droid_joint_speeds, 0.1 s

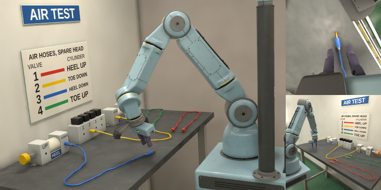R joints -20 29 13 121 -37 57 150, 404 157 876, -13 -29 -95, -90 43 -1, 27. Torso joints 469. Base. Camera -247 1396 1346, 45 -87 -20, -89 -45 -7

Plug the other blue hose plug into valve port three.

[-0.06, 0.16, -0.09, 0.11, -0.03, -0.31, 0.21, 0.62, 0.001, 0.000, 0.000, 0.00]
